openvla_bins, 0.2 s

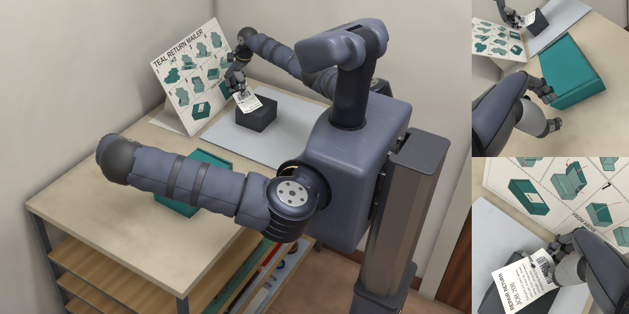R 20 -233 1938, 34 84 41, -77 0 64, 4, tips 16 42 123, 24 72 125, 6 49 125, -9 40 60, -21 40 54. L -245 70 1535, 1 76 65, -50 56 -66, 31, tips 14 -24 125, 24 -70 125, 6 -70 125, -10 -40 66, -21 -39 60. Base. Camera 1980, 0 -77 -64

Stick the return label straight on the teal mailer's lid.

129 128 127 128 128 128 0 128 129 128 128 127 128 128 127 127 127 129 127 128 129 127 128 128 128 128 128 128 81 128 128 128 128 128 128 128 128 128 128 128 128 128 128 128 128 128 128
